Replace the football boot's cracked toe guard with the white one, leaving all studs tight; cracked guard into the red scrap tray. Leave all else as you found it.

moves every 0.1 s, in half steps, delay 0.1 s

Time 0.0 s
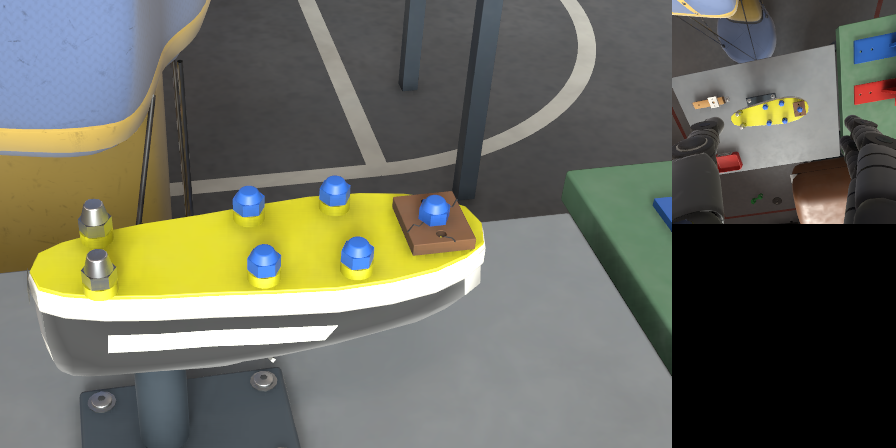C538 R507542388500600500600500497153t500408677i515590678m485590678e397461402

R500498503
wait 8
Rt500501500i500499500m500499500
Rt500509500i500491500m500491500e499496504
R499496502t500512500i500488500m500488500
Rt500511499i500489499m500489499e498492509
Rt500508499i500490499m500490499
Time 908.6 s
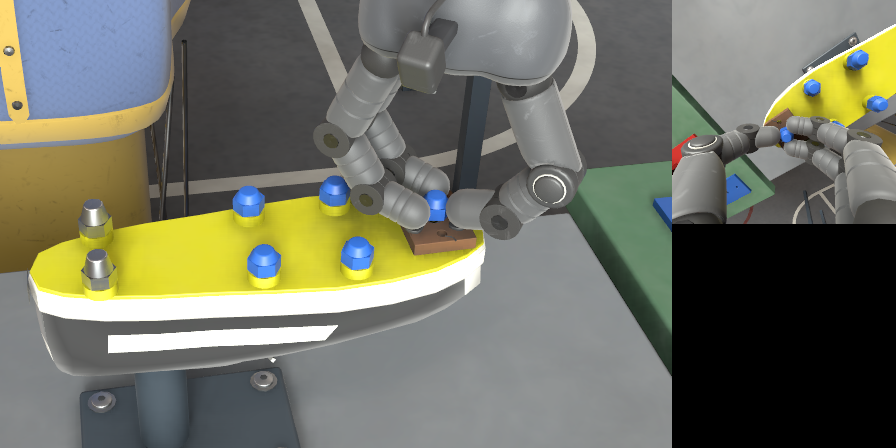C538 R521597381500600500410500543006t500483659i515513660m485511661e417463397

Rt500495500i500505500m500505500
Rt500496500i500507500m500511500
Rt500498500i500505500m500510499
R500498503m500505500
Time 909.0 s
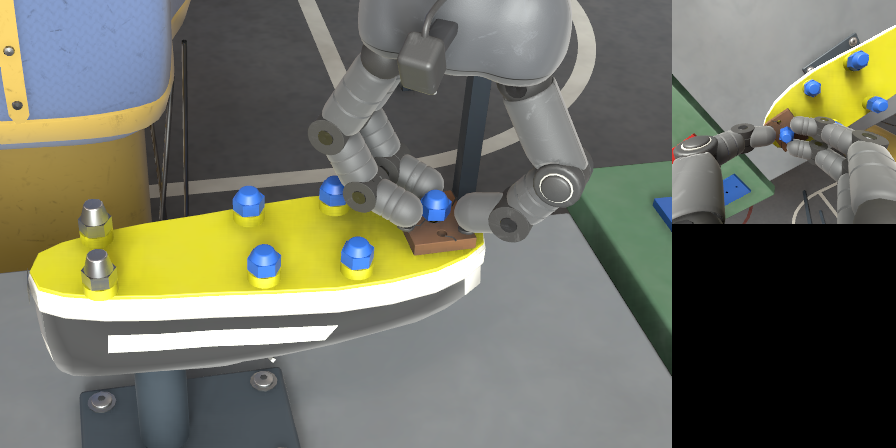C538 R521597381500600500410500543019t500478659i515519660m485519661e417463396

hold
Rm500499500
Rt500501500
R499498502499504502500
R499498502499506502500t500505500i500496500m500495500
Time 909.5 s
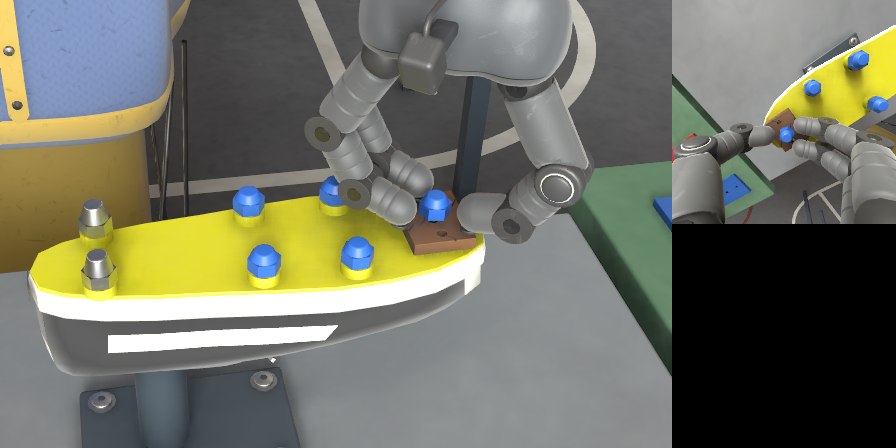C538 R521597381500600500410500543021t500478659i515520660m485521660e417463397

R500498503500506500500t500505500i500495500
Ri500495500m500495500
Rt500503500i500495500m500495500
Rt500503500i500495500m500495500
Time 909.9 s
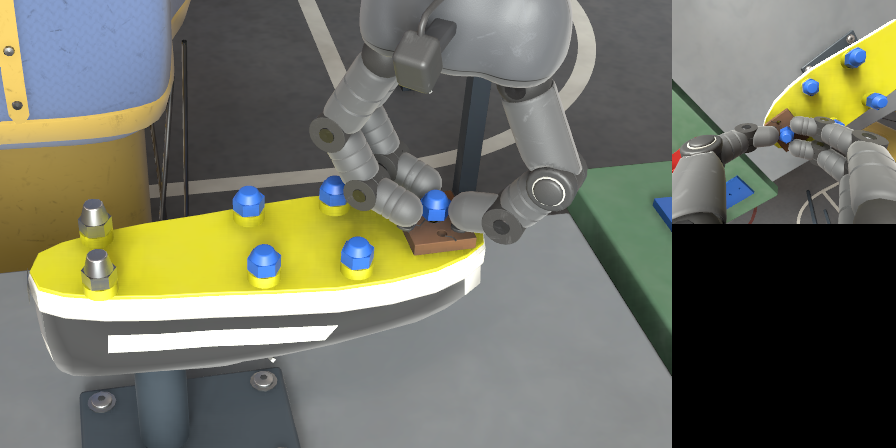C538 R521597381500600500411500546010t500483659i515515660m485516660e417464396

Rt500503500i500495500m500495500
Rt500501500i500495500m500495500
Rt500499500i500500499m500494500
R500498503498498499500t500501499i500499499m500499499
R500498503498496499500t500503498i500498498m500499498
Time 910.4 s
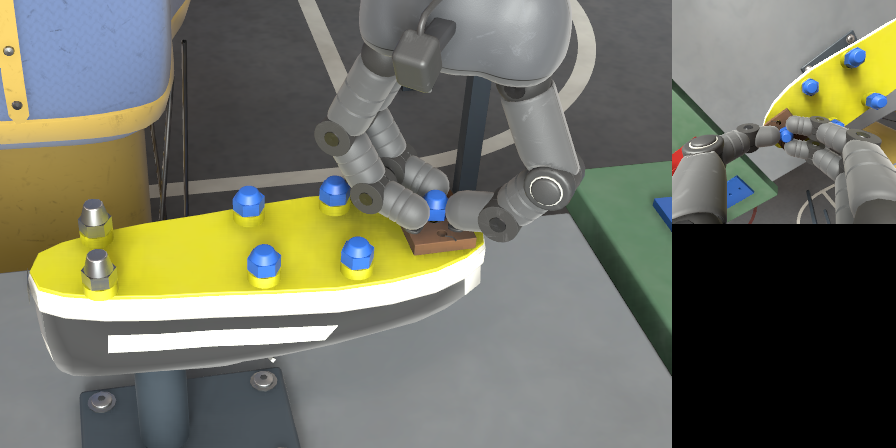C538 R521597381500600500411500546005t500484659i515512660m485511661e417464396

R500498503500496500500t500505497i500496498m500498497
R500498503500496500500t500503499i500497499m500498499
R499496502500496500500t500501500i500499500m500499500
R499496502t500498501i500501500m500501501
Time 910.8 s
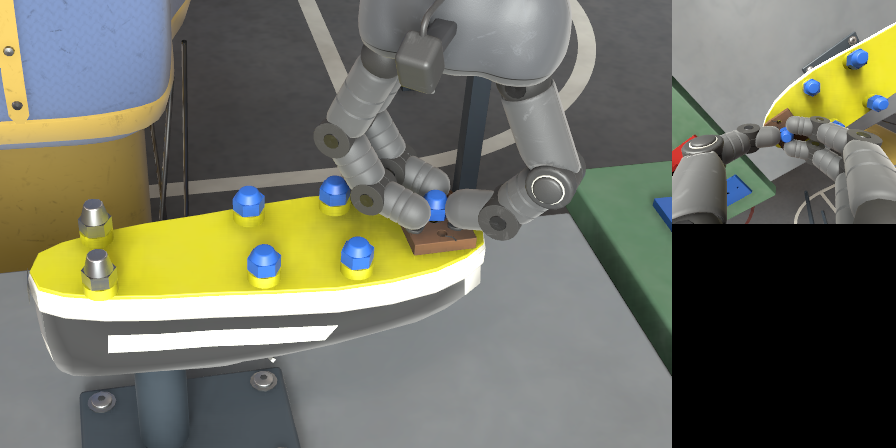C538 R521597381500600500410500543004t500485658i515511660m485511660e417463397

Rt500497500i500503500m500502500
Rt500496500i500504500m500504500
Rt500495500i500505500m500505500
Rt500496500i500507500m500510500
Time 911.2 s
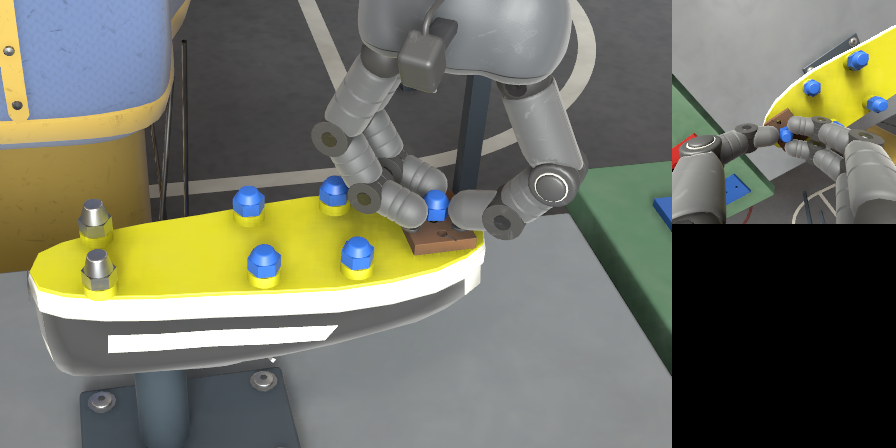C538 R521597381500600500409500543011t500481659i515515660m485514661e417463397

Rm500507500
Rm500504500
Ri500501500
hold
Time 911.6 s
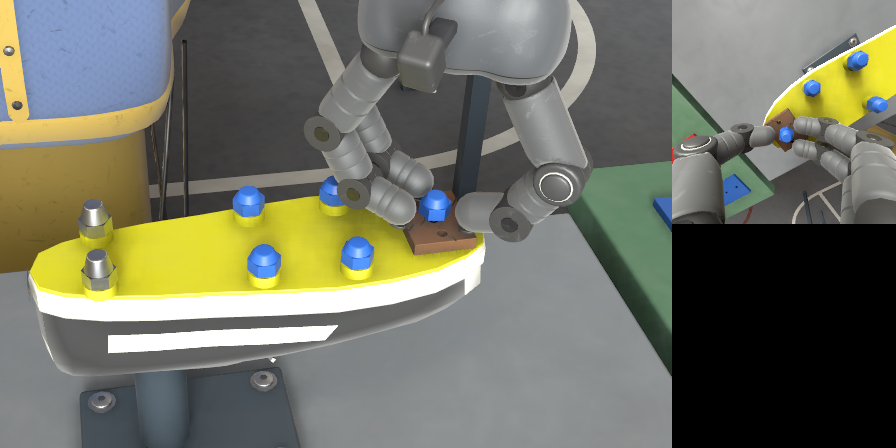C538 R521597381500600500410500543021t500478659i515521660m485521661e417463397

hold
R500498503500504500500
R500498503500506500500t500505500i500495500m500495500
R499498502500506500500t500506500m500494500
Ri500495500
Rt500504500i500494500m500494500
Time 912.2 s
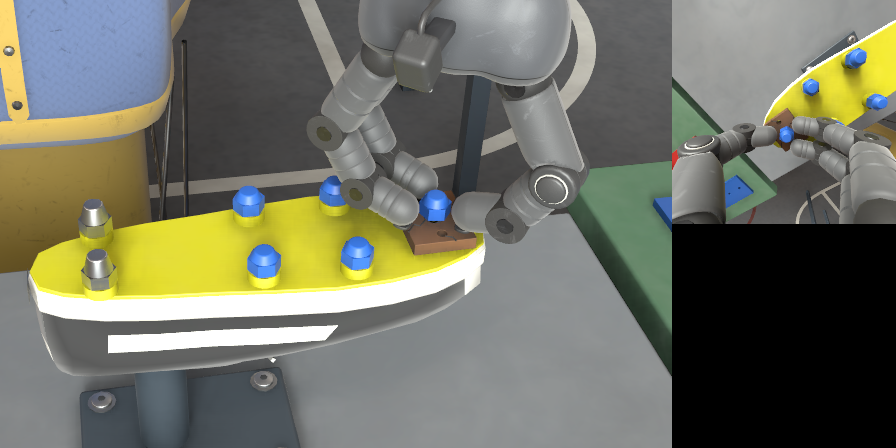C538 R521597381500600500411500546014t500482659i515517660m485518661e416464396

R500498503t500503500i500495500m500494500
Rt500498499i500494499m500494499
Ri500494499m500499499
Rt500501499i500499499m500499499
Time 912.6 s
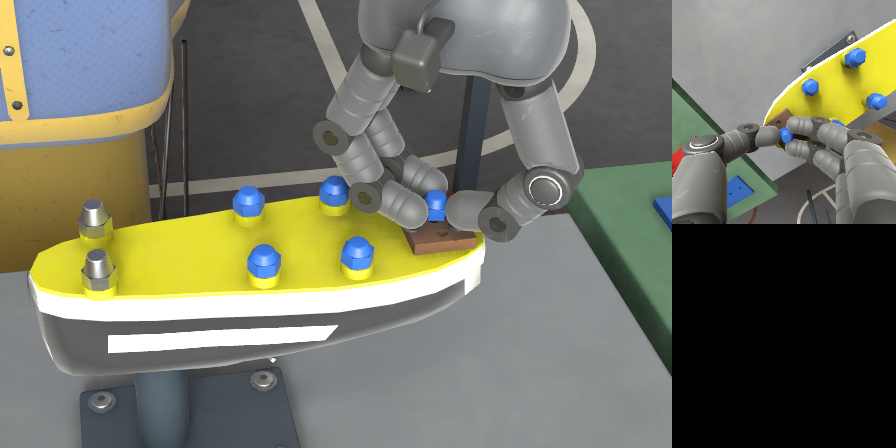C538 R521597381500600500411500546006t500483659i515511660m485512661e416464396

R502498501500498500500t500504499i500499499m500497499
R502498501500496500500t500506498i500498498m500496498
R500498503500496500500t500503498
R500498503500496500500t500502499m500497499
Rt500501500i500499500m500499500
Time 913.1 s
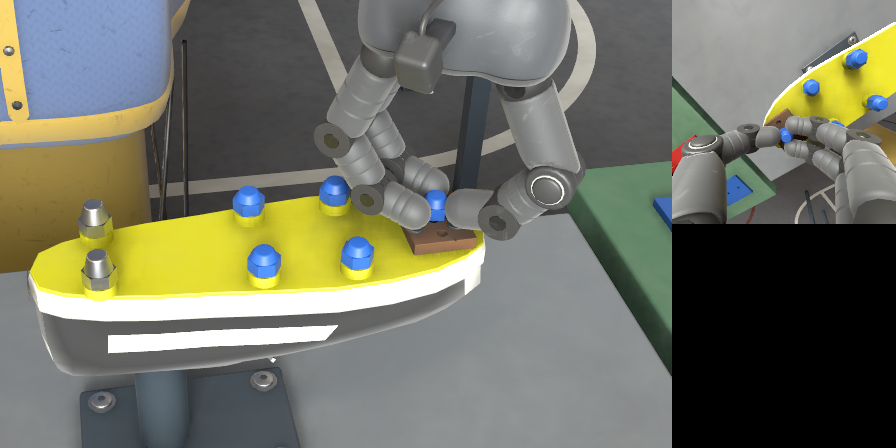C538 R521597381500600500410500544004t500485658i515511660m485511660e416464396

Rt500499500i500501500m500501500
Rt500497500i500503500m500503500
Rt500496500i500504500m500504500
Rt500495500i500505500m500505500
